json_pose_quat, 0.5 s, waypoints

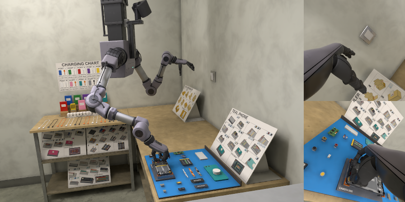R 360 -502 36, 0 0 -100, 98 19 0, 1, tips 16 34 109, 22 56 110, 5 44 69, -11 41 62, -27 38 56. L 480 345 444, 35 24 -91, -93 1 -35, 96, tips 15 12 123, 26 -105 124, 5 -106 125, -16 -106 122, -40 -102 103. Base. Camera 554 -1721 665, -18 96 -22, 98 17 -5
{"right": {"position": [0.360, -0.502, 0.036], "rotation": [0.000, -0.636, -0.772, 0.000], "gripper": 0.001, "thumb": [0.016, 0.034, 0.109], "index": [0.022, 0.056, 0.110], "middle": [0.005, 0.044, 0.069], "ring": [-0.011, 0.041, 0.062], "little": [-0.027, 0.038, 0.056]}, "left": {"position": [0.480, 0.345, 0.444], "rotation": [0.212, -0.701, 0.679, -0.042], "gripper": 0.096, "thumb": [0.015, 0.012, 0.123], "index": [0.026, -0.105, 0.124], "middle": [0.005, -0.106, 0.125], "ring": [-0.016, -0.106, 0.122], "little": [-0.040, -0.102, 0.103]}, "base": [0.000, 0.000, 0.000]}

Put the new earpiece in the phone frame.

{"right": {"position": [0.360, -0.502, 0.035], "gripper": 0.003, "thumb": [0.016, 0.032, 0.109], "index": [0.022, 0.058, 0.110], "middle": [0.005, 0.044, 0.070], "little": [-0.027, 0.038, 0.057]}}
